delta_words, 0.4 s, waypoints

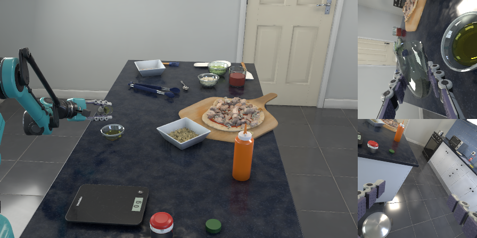R -52 502 269, 58 37 72, 81 -29 -50, 116. L -286 669 1354, 68 34 65, 4 87 -50, 39. Camera 763, 0 46 89, 100 0 0

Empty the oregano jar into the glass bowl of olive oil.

R right 0 tipaway 0 L right 9 down 9 away 7 tipaway 23 cw 11 tipleft 21 close 39
